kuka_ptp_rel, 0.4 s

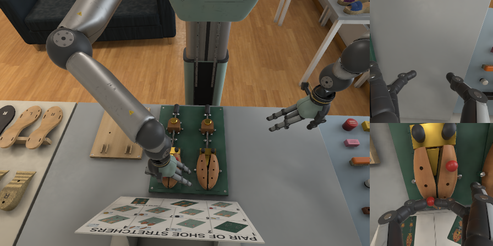R joints 75 25 -104 78 -67 -10 55, 541 -145 33, 0 -1 -100, 3 100 -1, 11, tips 0 -17 129, 23 84 143, 0 12 130, -23 90 139. L joints 101 66 -125 127 -67 -11 58, 373 325 137, 0 0 -100, -2 100 0, 62, tips 0 41 145, 23 -102 129, 0 -39 146, -23 -102 129. Torso joints 902. Base. Camera 814 -42 775, -57 -5 -82, -5 100 -2

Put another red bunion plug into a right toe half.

R: PTP_REL {A1 -0.23, A2 -0.34, A3 -0.04, A4 -0.46, A5 0.18, A6 -0.05, A7 -0.11}
R: GRIP(0.0)
L: GRIP(62.6)
